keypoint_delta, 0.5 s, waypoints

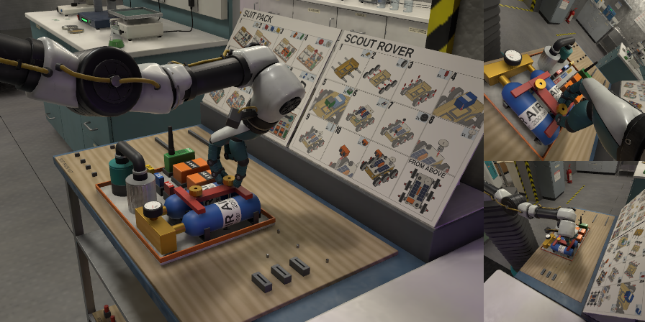R -27 457 918, 0 100 -1, -78 0 63, 21, tips 15 27 124, 24 63 125, 6 63 125, -10 41 66, -21 39 60. Base. Camera 535, 0 42 91, 100 0 0

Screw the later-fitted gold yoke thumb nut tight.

R499499498485501504517501500t501511497i499494499m500494499r500500498l500500498 B500500500
